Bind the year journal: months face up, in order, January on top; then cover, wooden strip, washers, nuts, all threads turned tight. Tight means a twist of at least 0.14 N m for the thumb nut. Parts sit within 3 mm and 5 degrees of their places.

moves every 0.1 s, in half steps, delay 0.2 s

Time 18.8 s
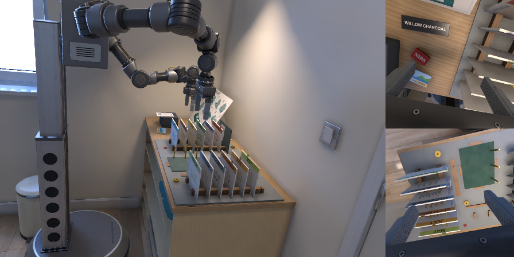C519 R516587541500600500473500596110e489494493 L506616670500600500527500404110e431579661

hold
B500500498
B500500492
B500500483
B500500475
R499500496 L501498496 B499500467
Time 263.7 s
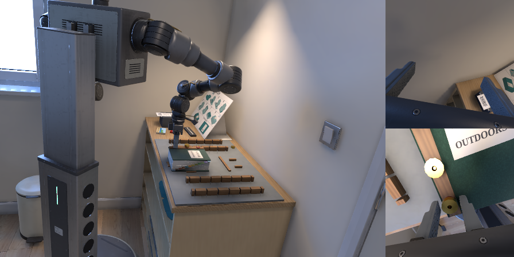C519 R492644584500600500521500402033e545549565 L390557707520549585598498478110e374596622

R500500500500382500500e500488511
R500500500500382500500
R500498500500382500500
R499500498500382500500e500488511
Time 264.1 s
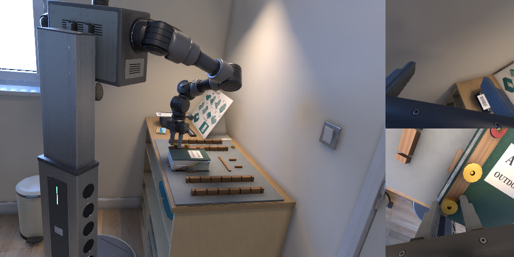C519 R493644584500600500589500453033e545547567 L390557707520549585598498478110e374596622

R499500498501382502500
R500500500500384500500
R500500500500384500500
R500500500500382500500e498486513
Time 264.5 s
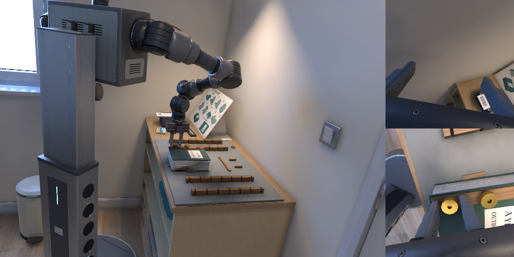C519 R493644584500600500592500539033e545545569 L390557707520549585598498478110e374596622

R500498500500382500500
R498498501500382500500
R500500500500382500500
R500500500500382500500e498486511
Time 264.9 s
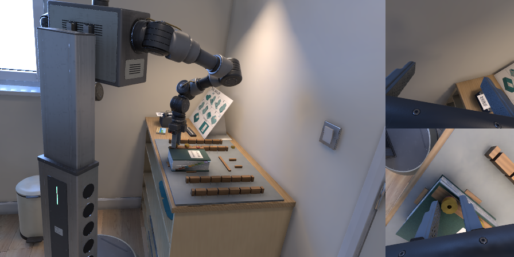C519 R493644584500600500530500595033e544543572 L390557707520549585598498478110e375596622

R500500500500392500500
R500500500498430501500
R500500500498474501500
R500500500500496500500
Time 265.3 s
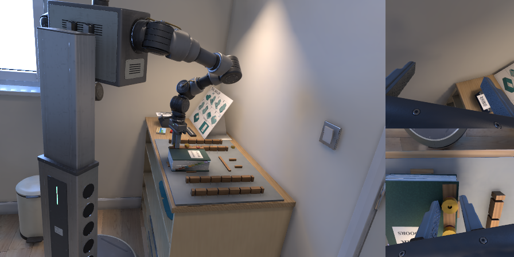C519 R492644584500600500448500585033e543540574 L390557707520549585598498478110e374596622

hold
hold
R499498498500504500467
R500498500500516500500
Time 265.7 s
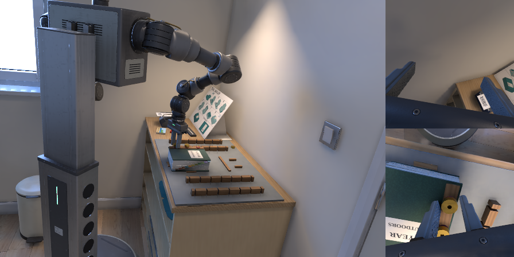C519 R493644584500600500438500579033e543540574 L390557707520549585598498478110e374596622

R500500500500554500500
R500500500500594500500
R500500500500614500500e503508490
R500500500500618500500
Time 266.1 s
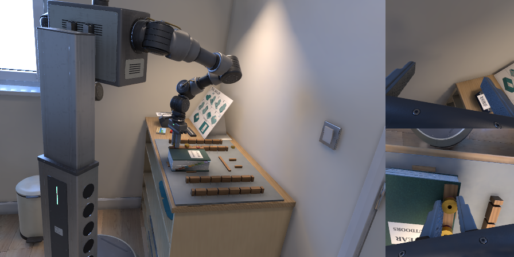C519 R492644584500600500454500589023e544541573 L390557707520549585598498478110e374596622

R500500500500620500500
R500500500500620500500
R500500500500618500500e503510490
R500500500500618500500
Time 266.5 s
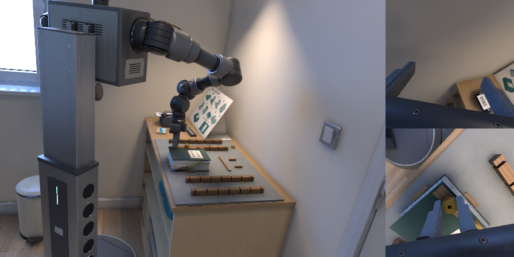C519 R492644584500600500538500593023e544543571 L390557707520549585598498478110e374596622

R500500500500620500500
R499500498500618500500e501510491
R499500498500618500500
R499500498500618500500
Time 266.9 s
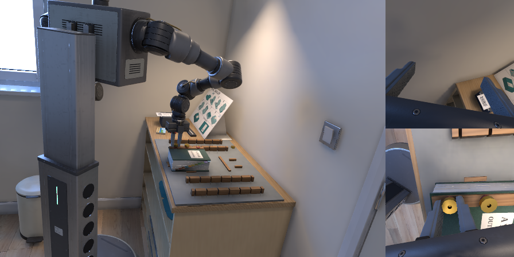C519 R492644584500600500595500530023e545546568 L390557707520549585598498478110e374596622

R499500498500618500500
R500500500500618500500e500508494
R500500500500618500500
R500500500500618500500
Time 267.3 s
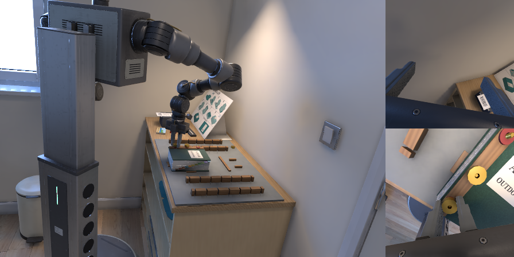C519 R492644584500600500584500445023e545548566 L390557707520549585598498478110e374596622

R500500500500618500500e501510491
R500500500500620500500
R500500500500618500500
R500500500500620500500e502506493
